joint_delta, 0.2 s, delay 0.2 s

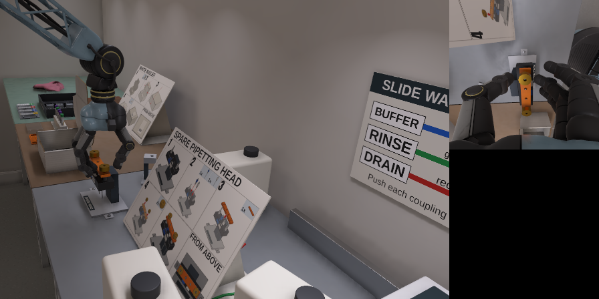R joints 42 43 49 103 -40 54 -158, 714 -74 157, -1 0 -100, -100 -7 1, 40, tips 0 -33 176, 30 47 178, 0 30 178, -30 47 178. Torso joints 477. Camera 636 -1048 592, 38 85 -37, 92 -37 8

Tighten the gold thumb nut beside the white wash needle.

R505505509500489505454499t500500500i500500500m500500500r500501500
